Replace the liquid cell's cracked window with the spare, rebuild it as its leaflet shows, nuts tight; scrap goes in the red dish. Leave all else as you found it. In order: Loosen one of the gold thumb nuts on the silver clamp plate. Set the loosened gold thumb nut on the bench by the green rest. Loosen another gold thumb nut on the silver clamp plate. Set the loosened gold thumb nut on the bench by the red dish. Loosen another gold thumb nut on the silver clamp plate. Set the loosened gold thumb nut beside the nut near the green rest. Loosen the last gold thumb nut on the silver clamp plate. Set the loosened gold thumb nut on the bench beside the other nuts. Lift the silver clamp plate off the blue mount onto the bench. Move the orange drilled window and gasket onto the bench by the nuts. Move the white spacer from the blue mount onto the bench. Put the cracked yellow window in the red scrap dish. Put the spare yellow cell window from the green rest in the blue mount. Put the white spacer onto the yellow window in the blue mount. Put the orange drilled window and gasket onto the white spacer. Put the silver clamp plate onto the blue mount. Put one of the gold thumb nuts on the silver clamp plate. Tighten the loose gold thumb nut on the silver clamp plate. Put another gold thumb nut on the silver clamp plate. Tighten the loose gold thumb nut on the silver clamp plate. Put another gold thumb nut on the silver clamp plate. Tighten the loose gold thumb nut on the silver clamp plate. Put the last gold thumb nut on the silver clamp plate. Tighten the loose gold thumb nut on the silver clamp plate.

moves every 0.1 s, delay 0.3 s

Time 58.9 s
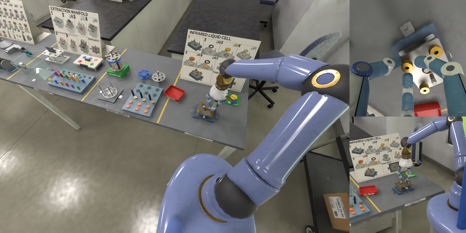C558 R558658368500600500402500482024t500480646i517510646m483510647e586555303

Rt500504500i496497500m504498500
hold
Rt500504500i496498500m504498500
Rt500499500i496498500m500500499
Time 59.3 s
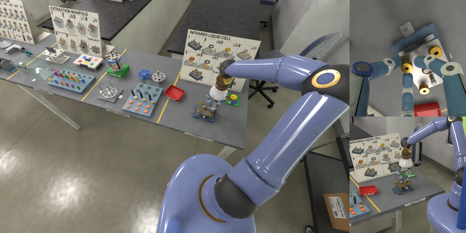C558 R558658368500600500402500482023t500481646i517510647m483510647e586555303

Rt500499500i496498500m500500499
Ri496497500
Rt500503499i497498498m504497498
Rt500507497i493496495m509495496
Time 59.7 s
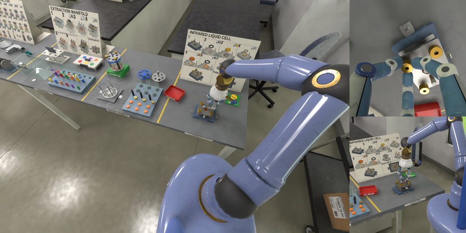C558 R558658368500600500402500482017t500483647i512507647m485509647e586555303

hold
Rt500507497i492495495m510495496
Ri491495495
Rm510495495
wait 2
R500500500500483500500
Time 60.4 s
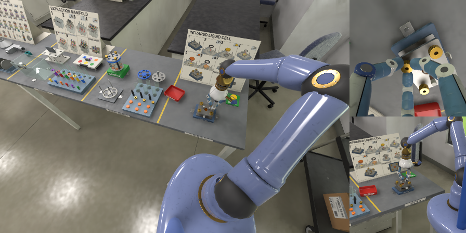C558 R558658368500600500402500482014t500484646i511506646m486508646e586555303

R499500500500466500500
R499499500500460500500
R500499500501459500500t500509496i489495494m511494494
R499499500501459500500t500510495i488494493m513493493
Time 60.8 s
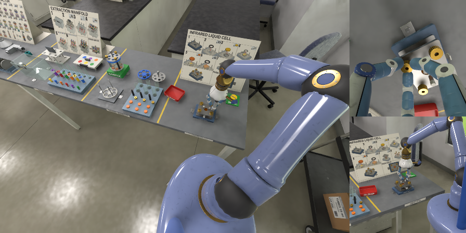C558 R558658368500600500404500471014t500484646i511506646m486508646e587556303

R499499500500462500500i487494493e512512501
R499497500500476500500
R499495500
R499493500
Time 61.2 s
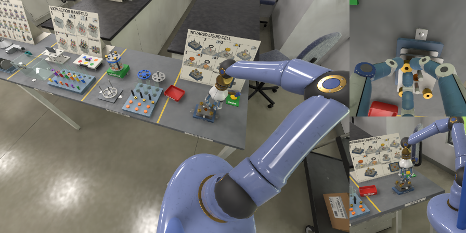C558 R558658368500600500439500421014t500484646i511505646m487508646e591560303

R499491500
R499493499t500508496i488495493m509495495
Rt500502500m505497498
Rt500503499i492496495m506497497
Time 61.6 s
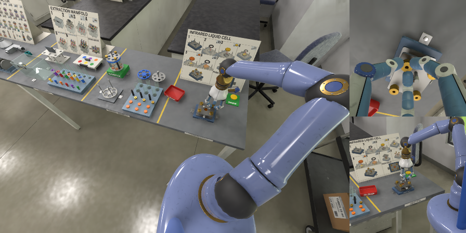C558 R558657368501600500457500410011t500485645i511505646m488507645e593562303

R500500500t500494504i503502503m495503504
Rt500498503i501501503m498502504
Rt500499503
Rt500503501i498499501m502499501
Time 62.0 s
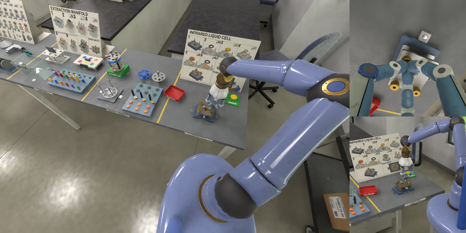C558 R558655368500600500457500410000t500491643i506503643m494503643e593561302

Rt500504500i496498500m504498500
Rt500501500i500501500m499500500
R500496500500510500500t500493500i509505500m493504500
R500492500500524500500t500489500i512507500m490506500
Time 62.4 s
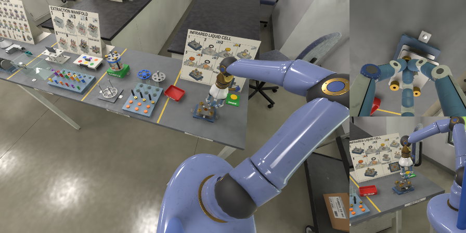C558 R558655368500600500457500410003t500490646i507504647m492505646e593561302

R500492500500536500500i510506500
R501497500499544500500
R500502500499545500500i502501500
R500506500500542500500e489494502
